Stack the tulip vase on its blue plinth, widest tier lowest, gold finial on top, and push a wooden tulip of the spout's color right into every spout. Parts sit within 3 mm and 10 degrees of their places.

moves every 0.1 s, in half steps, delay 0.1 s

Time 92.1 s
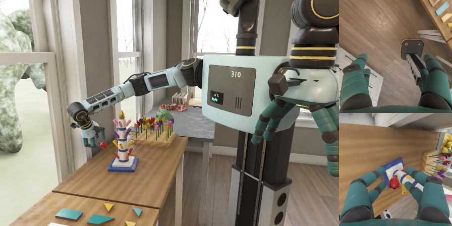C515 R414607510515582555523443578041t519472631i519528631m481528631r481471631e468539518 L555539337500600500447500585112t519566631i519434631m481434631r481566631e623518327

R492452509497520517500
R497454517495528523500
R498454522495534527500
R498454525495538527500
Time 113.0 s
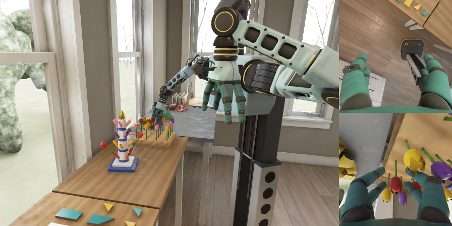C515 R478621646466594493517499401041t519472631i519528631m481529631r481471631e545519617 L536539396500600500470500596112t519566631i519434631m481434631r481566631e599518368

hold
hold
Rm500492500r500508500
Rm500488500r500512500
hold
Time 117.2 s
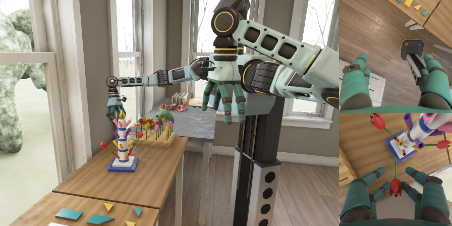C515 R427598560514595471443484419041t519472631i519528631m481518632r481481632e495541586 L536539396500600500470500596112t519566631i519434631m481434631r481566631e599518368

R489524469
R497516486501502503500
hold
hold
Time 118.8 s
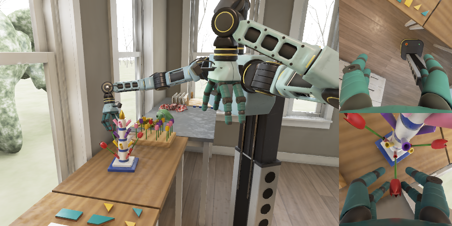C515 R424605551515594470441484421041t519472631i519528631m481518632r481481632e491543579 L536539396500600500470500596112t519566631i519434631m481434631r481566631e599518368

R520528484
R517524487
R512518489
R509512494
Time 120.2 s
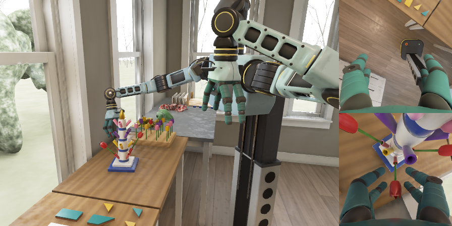C515 R428612547515594470441484421041t519472631i519528631m481528632r481471631e494547580 L536539396500600500470500596112t519566631i519434631m481434631r481566631e599518368

Rm500499500r500502500
Rm500498500
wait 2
R500486504
R498470511
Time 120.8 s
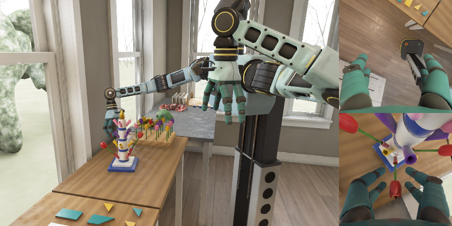C515 R428612547515594470441484421041t519472631i519528631m481529632r481471631e494547580 L536539396500600500470500596112t519566631i519434631m481434631r481566631e599518368

R495448516
R497438524
R509440539502498501500
R526452559502496501500
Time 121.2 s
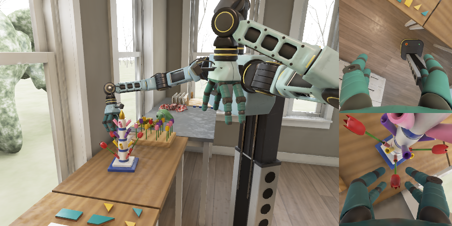C515 R427604550514594470441484421041t519472631i519528631m481529632r481471631e493544582 L536539396500600500470500596112t519566631i519434631m481434631r481566631e599518368

R549466583504490505500
R565476603506484509500
R574484615510480511500
R578490620510478511500
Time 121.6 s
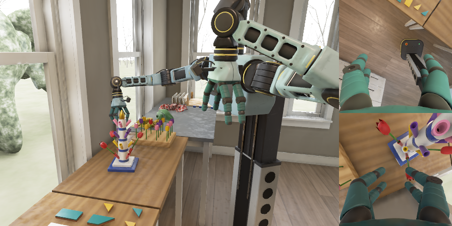C515 R434598564512596474447484417041t519472631i519528631m481529632r481471631e501540594 L536539396500600500470500596112t519566631i519434631m481434631r481566631e599518369

R578494620512476510500
R579498618512474510500
R579500618512474510500
R579502618512474510500
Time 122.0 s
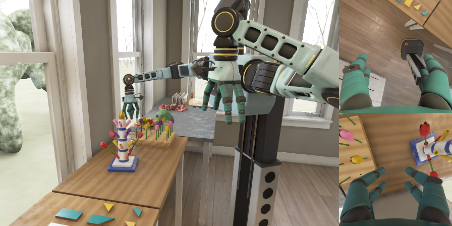C515 R447597585508598482461487409041t519472631i519528631m481529632r481471631e515530607 L536539396500600500470500596112t519566631i519434631m481434631r481566631e599518368

R578504620514476509500
R576506619514476509500
R576512619514476509500
R576518616514476509500
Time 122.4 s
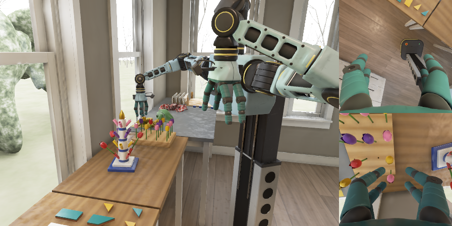C515 R460598606504599491475492403041t519472631i519528631m481529632r481471631e527516613 L536539396500600500470500596112t519566631i519434631m481434631r481566631e599518368

R575526614513478506500
R569534608513480506500e534476502
R557548586510486504500
R540558561
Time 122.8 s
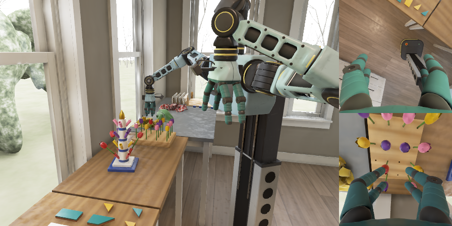C515 R472603626500600498488498401041t519472631i519528631m481529632r481471631e535507614 L536539396500600500470500596112t519566631i519434631m481434631r481566631e599517368

R523568531503496499500
R509572513
R503562502
R503546499
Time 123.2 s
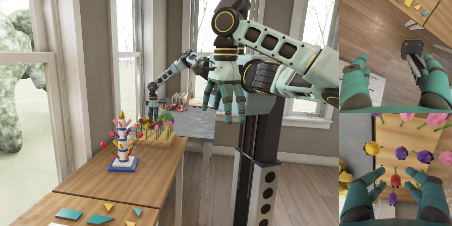C515 R476615632500600499491499400041t519472631i519528631m481529632r481471631e533511614 L536539396500600500470500596112t519566631i519434631m481434631r481566631e599518368

R501524498
R504512498
hold
hold
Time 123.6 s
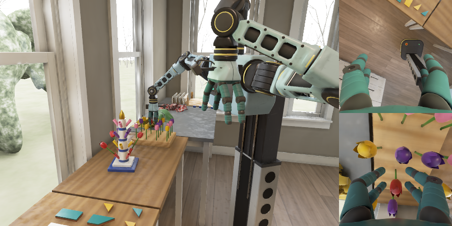C515 R476620631500600500491500400041t519472631i519528631m481529632r481471631e531515614 L536539396500600500470500596112t519566631i519434631m481434631r481566631e599518368

R501498498
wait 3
R500498500
R498496499502502501500
hold
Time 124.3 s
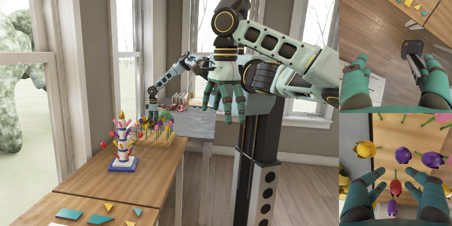C515 R475620631500600500491500400041t519472631i519528631m481529632r481471631e531515614 L536539396500600500470500596112t519566631i519434631m481434631r481566631e599518368

hold
R502498501499500502500
hold
hold
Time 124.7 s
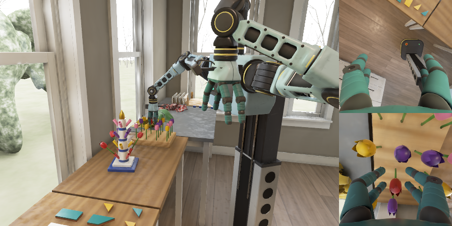C515 R475620631500600500490500400041t519472631i519528631m481529632r481471631e531515614 L536539396500600500470500596112t519566631i519434631m481434631r481566631e599518368

hold
Rm500492500r500508500
Rm500488500r500512500
hold
hold
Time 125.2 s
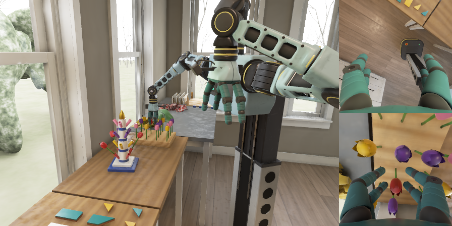C515 R475620632499600500490500400041t519472631i519528631m481523632r481477631e531515614 L536539396500600500470500596112t519566631i519434631m481434631r481566631e599518368

Rm500495499r500504499
Rm500493498r500507498
Rm500490497r500509498
Rm500488496r500511497
Rm500487495r500513496
Rm500485494r500515495
hold
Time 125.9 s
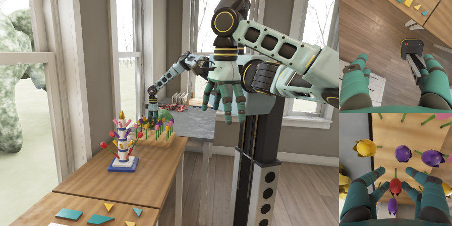C515 R475620632499600500490500400041t519472631i519528631m481519632r481481632e531515614 L536539396500600500470500596112t519566631i519434631m481434631r481566631e599518368

hold
hold
Re510510504
hold
Re516514505
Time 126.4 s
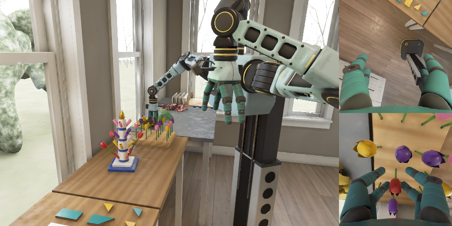C515 R475620632500600500490500400041t519472631i519528631m481518631r481481632e531515614 L536539396500600500470500596112t519566631i519434631m481434631r481566631e599518368

hold
R501496498e513516506
R501486498e517506503
R501470498e518500505
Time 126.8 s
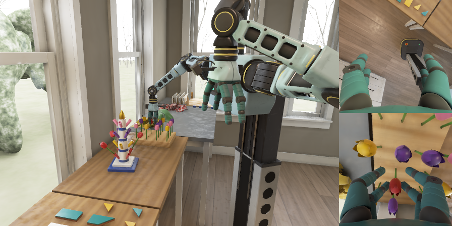C515 R475620631499600500490500400041t519472631i519528631m481518631r481481632e533517615 L536539396500600500470500596112t519566631i519434631m481434631r481566631e599517368

R503442499e530484505
R504414498
R503394483500500500500
R502384466
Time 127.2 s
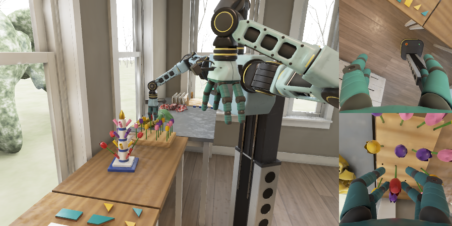C515 R475609631499600500490500400041t519472631i519528631m481518631r481481632e538516616 L536539396500600500470500596112t519566631i519434631m481434631r481566631e599517368

R502382444
R501384427500498500500
R502388414503492502500
R502394407505486503500e534478495
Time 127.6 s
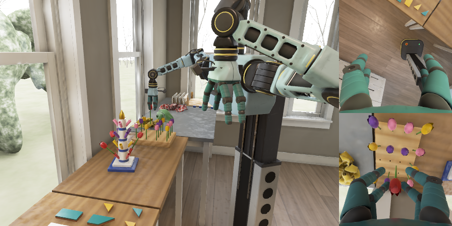C515 R475589622499600501491501400041t519472631i519528631m481518631r481481632e547509616 L536539396500600500470500596112t519566631i519434631m481434631r481566631e599517368

R503400398509478508500e531486496
R503404393511472509500e525492497
R503412386514468511500e511494498
R504418382515466510500e493502500
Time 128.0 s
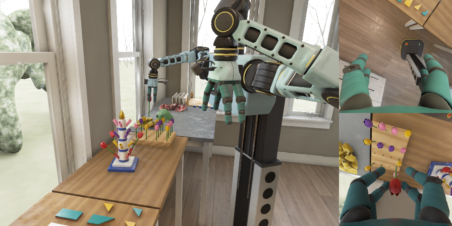C515 R475572605493600507503507400041t519472631i519528631m481518631r481481632e553506615 L536539396500600500470500596112t519566631i519434631m481434631r481566631e599517368

R502428376517466511500
R503436372518466509500
R502448366518466509500
R501460363518466509500
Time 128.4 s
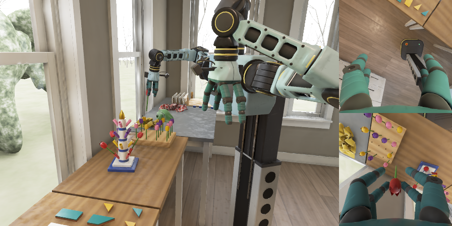C515 R475560584485598516522519404041t519472631i519528631m481518631r481481632e550507615 L536539396500600500470500596112t519566631i519434631m481434631r481566631e599518368

R499474360519466507500
R500486358519468507500
R501500368517470506500
R499512381516474505500e351572432
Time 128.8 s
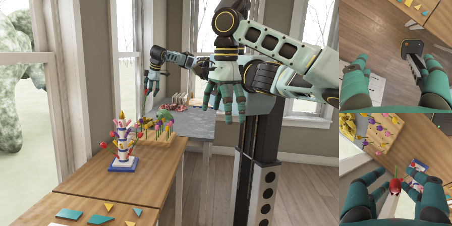C515 R475555560477594524539532413041t519472631i519528631m481518631r481481632e528515614 L536539396500600500470500596112t519566631i519434631m481434631r481566631e599518368

R500520391517476503500e376528426 Le502500501
R501530390518474505500e384492415
R503544383523472505500e385480397 Le500502500
R500562380524470503500e391480381
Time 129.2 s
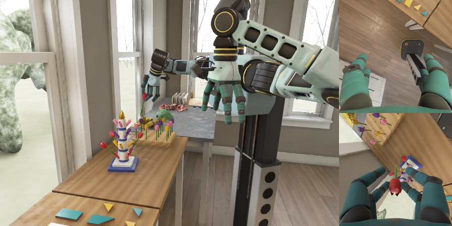C515 R474559541470591530550541424041t519472631i519528631m481518631r481481632e505523601 L536539396500600500470500596112t519566631i519434631m481434631r481566631e599517368

R497576382524470503500e404478371 Le500500500
R496590391525470502500e421476363
R494602401525470502500e437474361
R494610416523470501500e453476364
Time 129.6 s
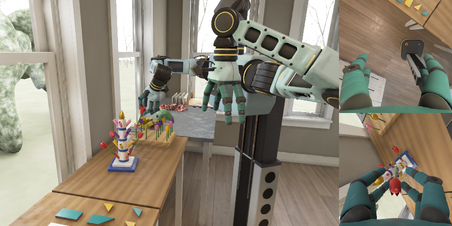C515 R473573521463585538561553441041t519472631i519528631m481518631r481481632e487520579 L536539396500600500470500596112t519566631i519434631m481434631r481566631e599518368

R491616428522474499500e467492368
R488614448516480501500e480514397
R485606464510486499500
R486590484506490499500
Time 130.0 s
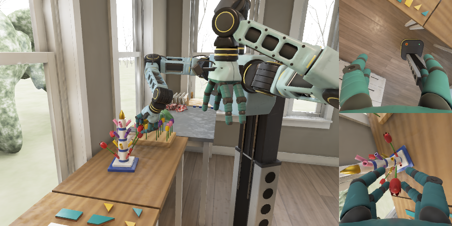C515 R471592509456578545567561458041t519472631i519528631m481518631r481481632e480518556 L536539395500600500470500596112t519566631i519434631m481434631r481566631e599517368

R487570499
R491546506
R495528508
hold
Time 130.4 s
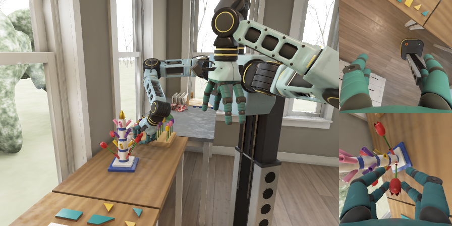C515 R468603509455577545569562462041t519472631i519528631m481518631r481481632e480524550 L536539396500600500471500596112t519566631i519434631m481434631r481566631e599517369

hold
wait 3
R501500503
hold
hold
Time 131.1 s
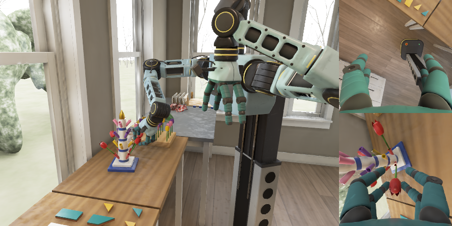C515 R468604509455578544569561462041t519472631i519528631m481518631r481481632e480525551 L536539396500600500470500596112t519566631i519434631m481434631r481566631e599517369

hold
hold
hold
R502500504
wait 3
R500500504501500503500
R498502506501498503500
R495508511501498503500
R491516514
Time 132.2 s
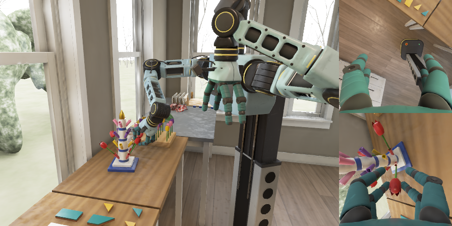C515 R467604509455577544569562462041t519472631i519528631m481518631r481481632e480525551 L536539396500600500470500596112t519566631i519434631m481434631r481566631e599517369

R488524519
R485528519
R485528519
R489524517
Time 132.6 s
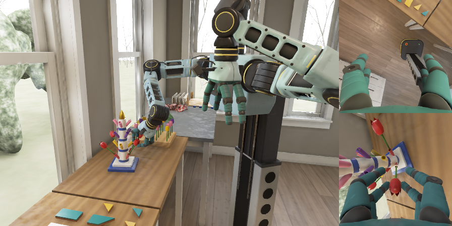C515 R465608512454577544569563463041t519472631i519528631m481518631r481481632e480526552 L536539396500600500470500596112t519566631i519434631m481434631r481566631e599517369

R491518514
R495512511
hold
R500502504
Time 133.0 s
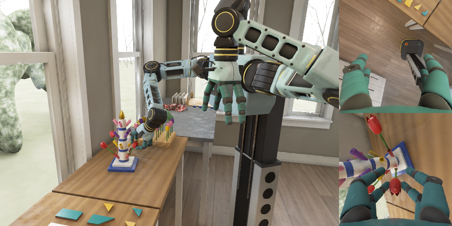C515 R463612514454577544569562463041t519472631i519528631m481518631r481481632e480528553 L536539396500600500470500596112t519566631i519434631m481434631r481566631e599517369

hold
hold
R502500501
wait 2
Rm500512500r500487500
Rm500511499r500488499
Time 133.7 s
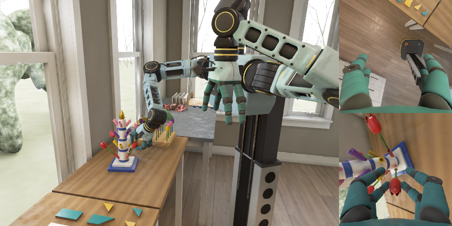C515 R463612514454577544569562463041t519472631i519528631m481518631r481481632e480528553 L536539396500600500470500596112t519566631i519434631m481434631r481566631e599517369

Rm500511499r500488499
Rm500509500r500493500
Rm500503500r500499500
Rm500499501r500502500
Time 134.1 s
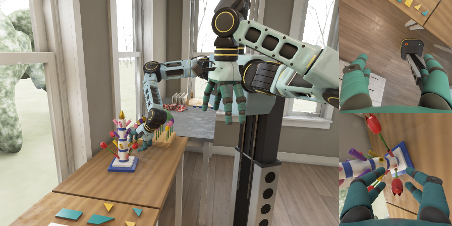C515 R463612514454577544569562463041t519472631i519528631m481530631r481469631e480528553 L536539396500600500470500596112t519566631i519434631m481434631r481566631e599517369

hold
hold
Rm500499500
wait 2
R508488495
R515474488
R529448473
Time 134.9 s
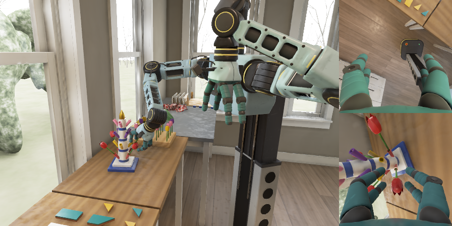C515 R464611514454577544569562463041t519472631i519528631m481528631r481471631e480528553 L536539396500600500470500596112t519566631i519434631m481434631r481566631e599517369

R540428466
R542418479e496460491
R535420505499500497500
R520434551497500493500
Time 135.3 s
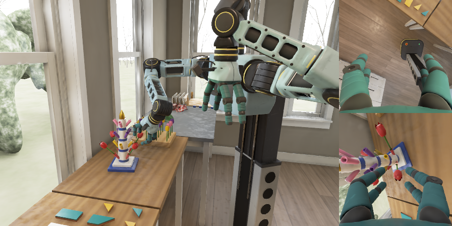C515 R470599509454577544569562463041t519472631i519528631m481528631r481471631e480523551 L536539395500600500470500596112t519566631i519434631m481434631r481566631e599517369

R508448592495500490500
R499466625494502487500
R496478642494502484500
R495488646492502483500
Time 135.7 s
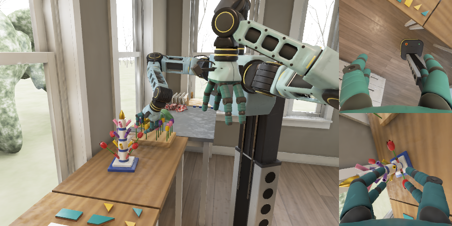C515 R471591524458581541572557461041t519472631i519528631m481528631r481471631e483516567 L536539396500600500470500596112t519566631i519434631m481434631r481566631e599518368

R498494645490500482500
R501498645490500482500
R504500644490500482500
R505502645492500483500
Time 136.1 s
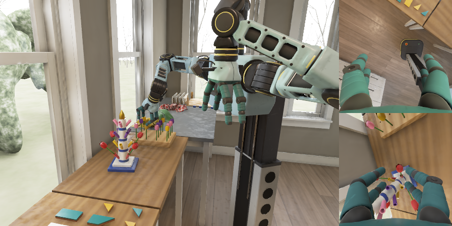C515 R470590548467588535578546457041t519472631i519528631m481528631r481471631e500517597 L536539396500600500470500596112t519566631i519434631m481434631r481566631e599518368

R507504646492500483500
R510504646492500483500
R514504646492500483500
R517504646491500485500
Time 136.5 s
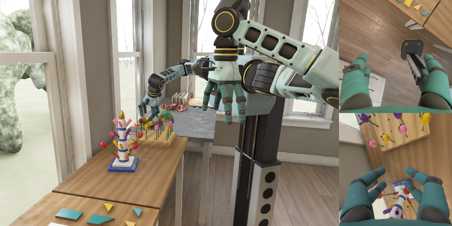C515 R471591572477593529582535455041t519472631i519528631m481528631r481471631e528525614 L536539396500600500470500596112t519566631i519434631m481434631r481566631e599518368

R521504646491500485500
R525504644492500483500e593522499
R530506644492500483500e574518495
R533506642492500483500e561514494
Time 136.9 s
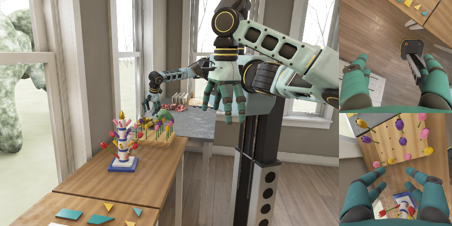C515 R475591597486596523586523454041t519472631i519528631m481528631r481471631e549530616 L536539396500600500470500596112t519566631i519434631m481434631r481566631e599518368

R537510639490500482500e544506494
R544510637490500482500e534502495
R548514634491500485500e524500496
R554522631491500485500e518500497
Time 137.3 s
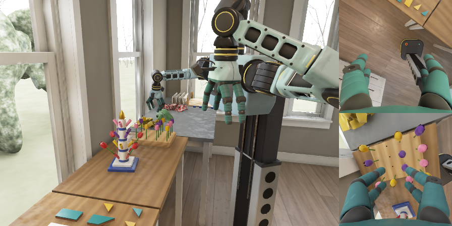C515 R481593620496599516588511453041t519472631i519528631m481528631r481471631e558532615 L536539396500600500470500596112t519566631i519434631m481434631r481566631e599518368

R556532625492498486500e508502498
R555548611496498488500
R549566588498500492500
R535582557499500494500
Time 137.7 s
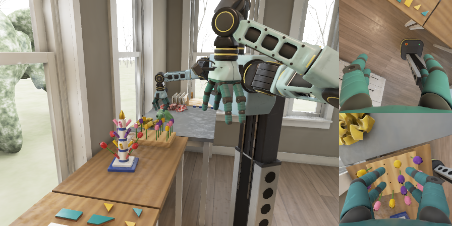C515 R490600641504599511588501453041t519472631i519528631m481528631r481471631e560533615 L536539396500600500470500596112t519566631i519434631m481434631r481566631e599518368

R521590530e483512501
R509582513e481516500
R503568502
R503546499
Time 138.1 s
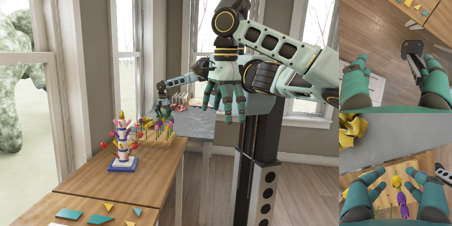C515 R493614646506599510588499453041t519472631i519528631m481528631r481471631e558534615 L536539396500600500470500596112t519566631i519434631m481434631r481566631e599518368

R503528499
hold
hold
hold
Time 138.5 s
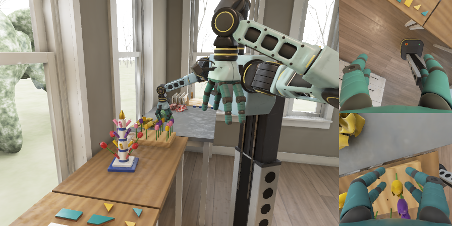C515 R493619646506599510588500453041t519472631i519528631m481528631r481471631e556535615 L536539396500600500470500596112t519566631i519434631m481434631r481566631e599518368

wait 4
R502498497
hold
hold
R501500498
hold
hold
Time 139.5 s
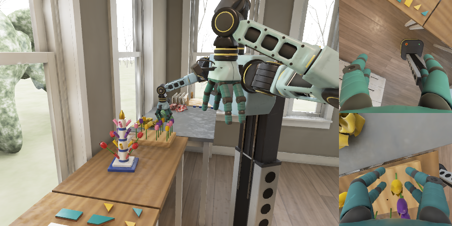C515 R493619646506599511588500453041t519472631i519528631m481528631r481471631e556535615 L536539396500600500470500596112t519566631i519434631m481434631r481566631e599518368

Rm500493500r500508500
Rm500488500r500512500
hold
hold
Rm500496500r500504500
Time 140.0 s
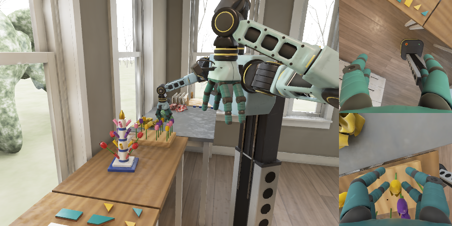C515 R493619646506599511588500453041t519472631i519528631m481520631r481480631e556535615 L536539396500600500470500596112t519566631i519434631m481434631r481566631e599518368

Rm500494499r500507499
Rm500492498r500509498
Rm500490497r500511497
Rm500488496r500513496
Rm500486495r500514495
Rm500485494r500515494
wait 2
R501484498
R501464498
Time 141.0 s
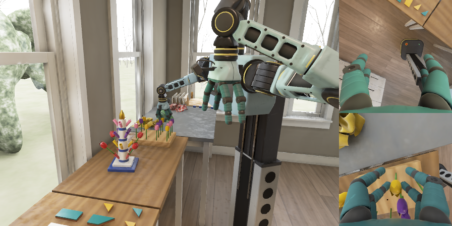C515 R493619646506599511588500453041t519472631i519528631m481519632r481482632e556535615 L536539396500600500470500596112t519566631i519434631m481434631r481566631e599518368

R501430498e523492498
R503402499e527488498
R503378499e527484498
R501368498e522480499
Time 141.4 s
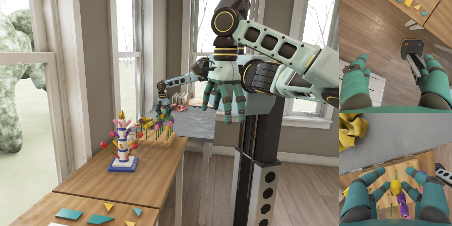C515 R493610646506599511588500453041t519472631i519528631m481519632r481482631e559534615 L536539396500600500470500596112t519566631i519434631m481434631r481566631e599517368

R493372489498500499500e506482502
R481382474494500498500e491486504
R460398451487500499500
R441414429479498499500
